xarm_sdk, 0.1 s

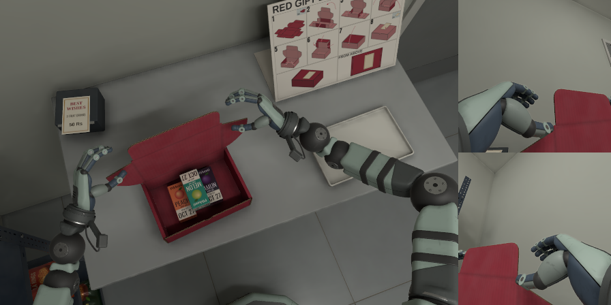R 641 -138 265, 32 93 -20, 71 -9 70, 50, tips 13 9 105, 18 71 105, 4 71 105, -11 71 102. L 647 146 264, 33 -92 -21, -72 -10 -69, 50, tips 12 -8 104, 17 -71 105, 4 -70 105, -10 -72 102. Base. Camera 303 48 1038, 31 -17 -93, -43 -90 2
right.set_servo_cartesian([641.2, -137.9, 264.6, 105.9, -43.6, 149.9])
right.set_gripper_position(526)
right.move_thumb(12.7, 8.5, 104.6)
right.move_index(17.7, 71.0, 105.4)
right.move_middle(3.7, 71.0, 105.1)
right.move_ring(-10.7, 71.2, 102.1)
left.set_servo_cartesian([647.0, 145.6, 263.9, -107.1, -43.9, -147.9])
left.set_gripper_position(527)
left.move_thumb(12.4, -8.1, 104.4)
left.move_index(17.5, -71.0, 105.5)
left.move_middle(3.6, -70.4, 104.9)
left.move_ring(-10.4, -71.6, 102.0)
base.move(0.0, 0.0, 0.0)

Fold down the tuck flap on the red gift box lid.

right.set_servo_cartesian([642.2, -131.6, 263.6, 105.7, -41.6, 150.4])
right.move_thumb(12.8, 8.2, 104.7)
right.move_index(17.7, 70.6, 105.4)
right.move_middle(3.7, 71.1, 105.0)
right.move_ring(-10.8, 71.1, 102.2)
left.set_servo_cartesian([647.8, 139.1, 262.4, -106.5, -42.1, -148.9])
left.set_gripper_position(526)
left.move_thumb(12.5, -7.7, 104.4)
left.move_index(17.5, -70.8, 105.5)
left.move_middle(3.7, -69.8, 104.9)
left.move_ring(-10.4, -71.5, 102.0)
base.move(-0.1, -0.1, 0.0)
